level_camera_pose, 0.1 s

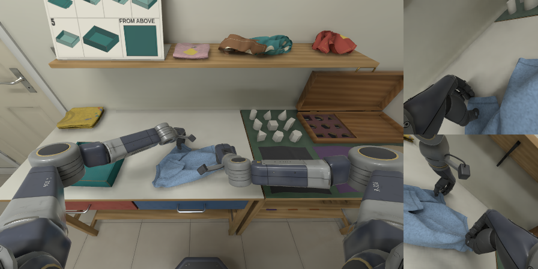R 73 567 392, -3 97 24, -11 -24 96, 0, tips 12 38 124, 18 48 125, 3 48 126, -13 47 122, -27 49 109. L -105 626 534, 1 100 5, -18 6 -98, 29, tips 15 -25 124, 21 -69 125, 4 -69 125, -13 -69 121, -27 -71 109. Base. Head 0 46. Camera 1445, 0 72 70, 100 0 0
R518642348497597524489476596000t500500500i500500500m500500500r500500500l500500500 L474656384501600505482506402029t500500500i500500500m500500500r500500500l500500500 B500500500 E500500

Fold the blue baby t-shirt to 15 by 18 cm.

Rt505522491i502488495m501493497 L474658384501600505483505402029i500501500m500501500l500501500 E500499
